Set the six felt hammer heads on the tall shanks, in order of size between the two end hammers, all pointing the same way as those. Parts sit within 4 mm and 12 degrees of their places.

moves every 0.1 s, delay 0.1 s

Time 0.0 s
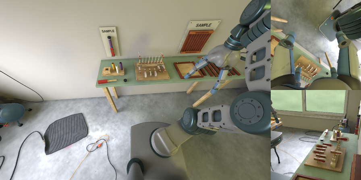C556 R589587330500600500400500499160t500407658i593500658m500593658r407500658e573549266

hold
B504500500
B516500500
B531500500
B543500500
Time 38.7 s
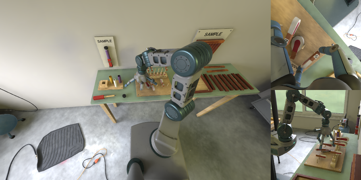C556 R511653364500600498400500492160t500374636i525500659m500624638r418500659e546550315

Ri492500498r507500501
Ri489500497
Ri489500496r508500501
hold
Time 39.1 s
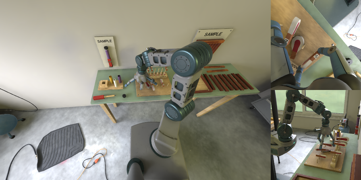C556 R511653364501600498400500492160t500374636i521500660m500624638r418500659e546550315

hold
R500495500
R500489500r509500502
R500479498
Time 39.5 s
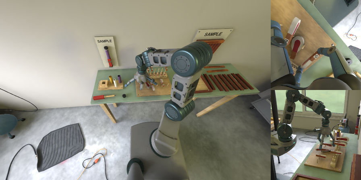C556 R511652364501600498400500492160t500374636i521500660m500624638r418500659e547550315

R500470496
R500460493
R501454492
R504451498500500500500
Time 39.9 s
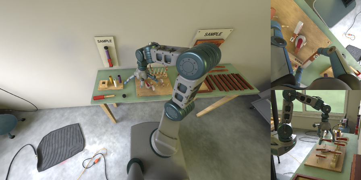C556 R511638362500600498400500492160t500374636i520500660m500624638r418500659e552548307

R509454507501500500500
R520468520
R530484532
R536496539501500500500
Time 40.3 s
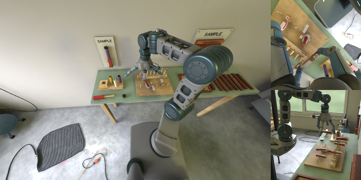C556 R516622367500600500400500492160t500374636i520500660m500624638r418500659e554548307

R537500540e505505520
R537500539502500499500e506507522
R537501539
R535505537502500500500
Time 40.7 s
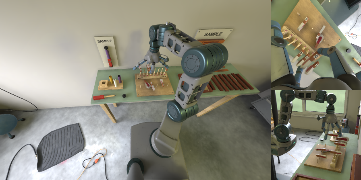C556 R530621381500600500400500492160t500374636i520500660m500624638r418500659e555550314

R532510534
R521517522
R508521509
R501516501
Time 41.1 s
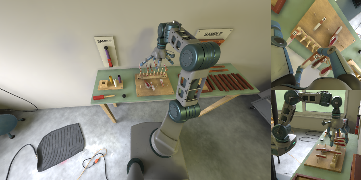C556 R542625394500600501400500492160t500374636i520500660m500624638r418500659e557553323

R500509500
R500505500
R499503500
hold
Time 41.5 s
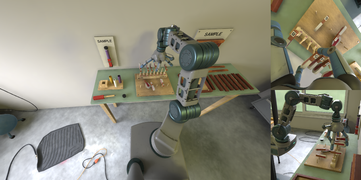C556 R542630395500600502400500492160t500374636i520500660m500624638r418500659e557553324

R500501500
hold
hold
hold
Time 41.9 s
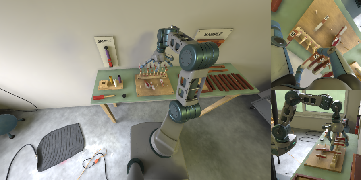C556 R542630395500600502400500492160t500374636i520500660m500624638r418500659e557553324

R500501500
R500502501
R500503501
R500503500
R500503499
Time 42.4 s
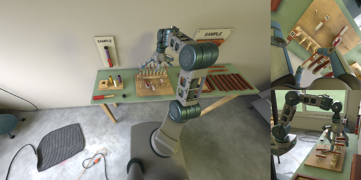C556 R542632395500600502400500492160t500374636i520500660m500624638r418500659e557554324

R500504500
hold
hold
hold
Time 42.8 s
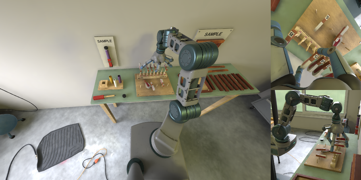C556 R542633395500600502400500492160t500374636i520500659m500624638r417500659e557554324

R500503500
R500506500
hold
hold
hold
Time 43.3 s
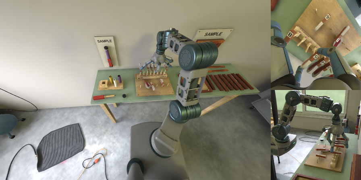C556 R542634395500600502400500492160t500374636i520500659m500624638r417500659e557554324

R500500500i506500500r500500502
Rr503500503
Ri506500499r504500503
Ri508500500r500500501
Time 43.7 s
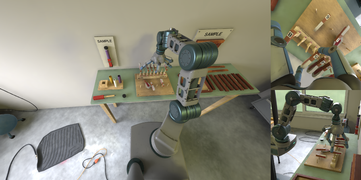C556 R542634395500600502400500492160t500374636i525500659m500624638r417500660e557554324

Ri504500501r495500499
Ri502500501r490500497
Rr491500497
Ri500500499r497500498
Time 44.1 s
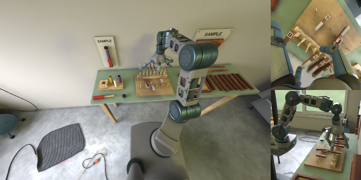C556 R542634395500600502400500492160t500374636i529500660m500624638r409500659e557554324

Ri501500498r499500499
Rr501500499
Rr502500500
hold
hold
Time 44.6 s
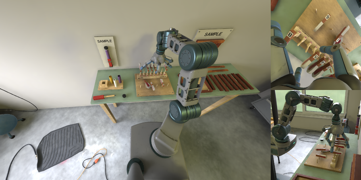C556 R542634395500600502400500492160t500374636i530500658m500624638r410500658e557554324

R500490500
R501480498
R505473490
R511472479
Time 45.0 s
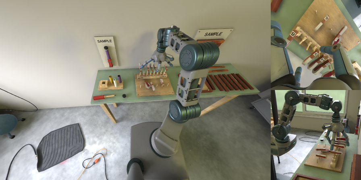C556 R542629394500600502400500492160t500374636i530500658m500624638r410500658e557553323

R519481466499501500500
R524493456498501499500
R526500451497500499500
R525505452497499499500
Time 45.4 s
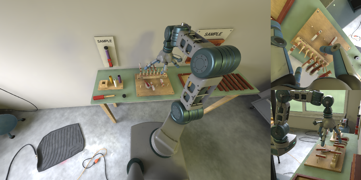C556 R551623379501600501400501493160t500374636i530500658m500624638r410500658e562549310

R520521462497500499500
R514537474496500499500
R507547491
R503548503
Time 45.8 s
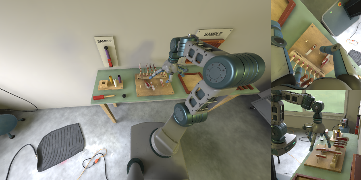C556 R558633365502600497400502492160t500374636i530500658m500624638r410500658e568548298

R500542507
R499534506
R500523503
R500515501
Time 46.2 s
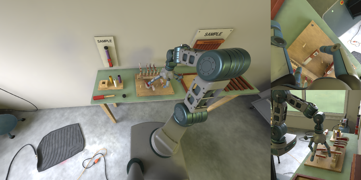C556 R558651367502600496400502492160t500374636i530500658m500624638r410500658e566549308

R500507500
R500502500
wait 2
Ri494500501r504500501
Rr513500504
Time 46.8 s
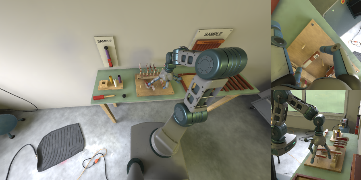C556 R558653368502600497400502492160t500374636i530500658m500624638r410500658e566550309

Ri494500501r513500503
Ri492500500r511500502
Ri491500499r507500501
Rr509500501
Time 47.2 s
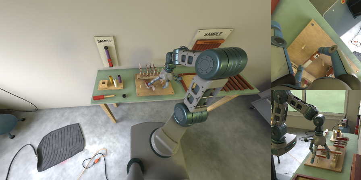C556 R559652368502600497400502492160t500374636i522500659m500624638r421500660e566550309

Ri489500496r512500502
Ri487500495
Ri486500494
Ri486500493
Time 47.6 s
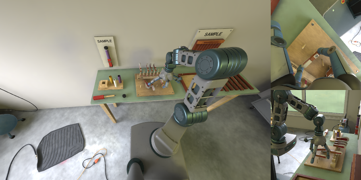C556 R559652368502600497400502492160t500374636i520500659m500624638r421500660e566550309

Ri486500493
Ri486500493
hold
R500497501
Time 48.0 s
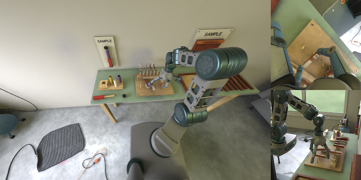C556 R559653368502600497400502492160t500374636i519500659m500624638r421500660e566550309

R500491501
R500481499
R500470496
R500459493
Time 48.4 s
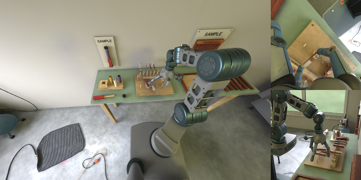C556 R559647367502600497400502492160t500374636i519500658m500624638r420500660e567549307

R500450492501500500500
R498449500
R495454515501500500500
R491468534
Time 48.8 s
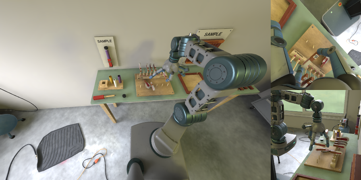C556 R558625368502600499400502492160t500374636i519500658m500624638r420500660e567547298

R487485548501500500500
R485499554
R485505555501500500500
R488511545502500500500
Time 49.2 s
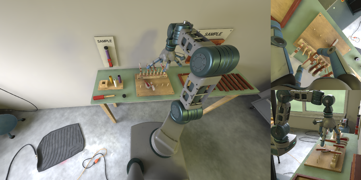C556 R553621385502600500400502492160t500374636i519500658m500624638r420500660e562549312

R493521526
R497522510e501506510
R499515502
R500508501
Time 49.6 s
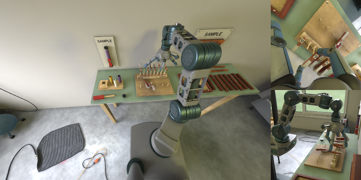C556 R550628395502600501400502492160t500374636i519500658m500624638r420500660e559553324

R500504500
R500502500
hold
R500501500
hold
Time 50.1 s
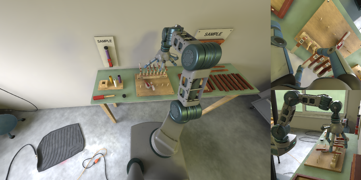C556 R550630395502600501400502493160t500374636i519500658m500624638r420500660e560554324

hold
hold
R500501500
R501503500
R501504500501500501500
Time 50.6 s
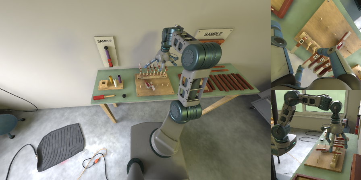C556 R550630395502600501400502493160t500374636i519500658m500624638r420500660e560554324

R500503500
R500503499
R500504500
hold
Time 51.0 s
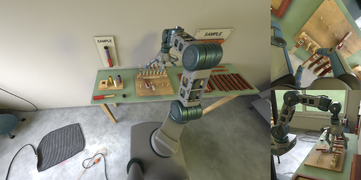C556 R550632395501600502400501492160t500374636i518500658m500624638r420500660e560554323

hold
hold
R500504500
R500507500
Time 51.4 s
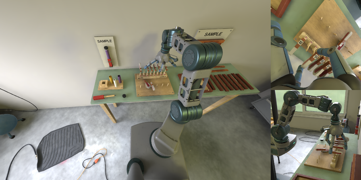C556 R550632395501600502400501492160t500374636i518500658m500624638r420500660e560554324

hold
R500502499
hold
hold
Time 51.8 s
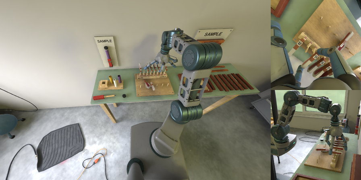C556 R550634395501600502400501492160t500374636i518500658m500624638r419500660e560554324

hold
Ri506500500r498500501
Rr499500501
Ri506500499
Ri506500499r498500500
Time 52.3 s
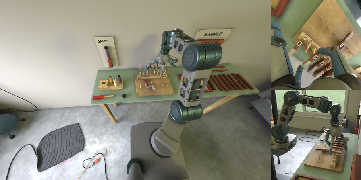C556 R550634395501600502400501493160t500374636i522500658m500624638r417500661e560554324

Ri507500501r496500500
Ri505500501r494500499
Rr497500498
Ri502500500r496500497
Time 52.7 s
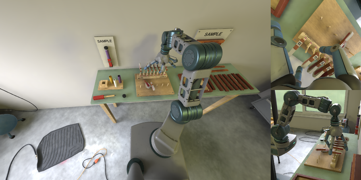C556 R550634395501600502400501493160t500374636i528500658m500624638r413500660e560554324

Rr496500497
Rr500500499
Rr502500500
Rr503500500
hold
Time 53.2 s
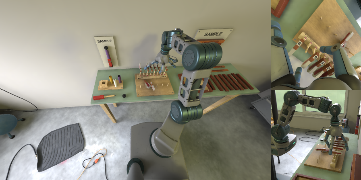C556 R550634395501600502400501493160t500374636i530500658m500624638r412500658e560554324

R500494500
R500485500
R497476496
R491472488
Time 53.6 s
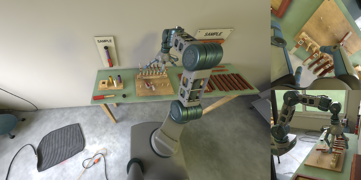C556 R550630395501600502400501493160t500374636i530500658m500624638r413500658e560554323

R486477480499504500500
R483488476499511500500
R485497478499524500500
R488500482499540501500
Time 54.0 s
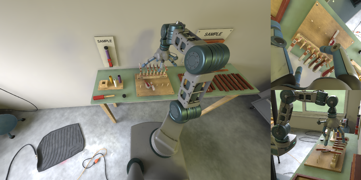C556 R545623387501600502400501504160t500374636i530500658m500624638r413500658e559551316

R489500485499550502500
R490500486499554502500
R491500486499555502500
R491501487500555502500
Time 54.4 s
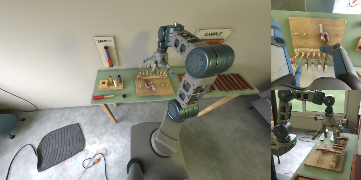C556 R540623379500600501435499576160t500374636i530500658m500624638r413500658e557548309

R491502487501554502500e501498487
R491503487501554502500
R493505487501555502500
R492509489501555502500
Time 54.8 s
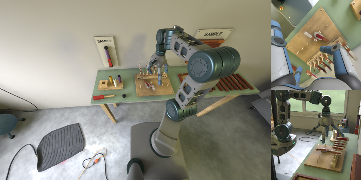C556 R536624375499600503498497600160t500374636i530500658m500624638r413500658e557548305

R493512490501554501500
R495514493502554501500
R497515495502554500500
R498517497502554500500
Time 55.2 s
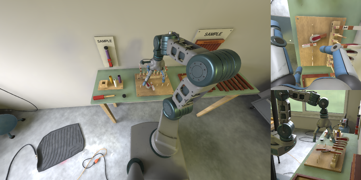C556 R534629371501600505570495571160t500374636i530500658m500624638r413500658e555547301

R499524499501543500500
R499534499500524500500
R500539499500508500500
R500537500
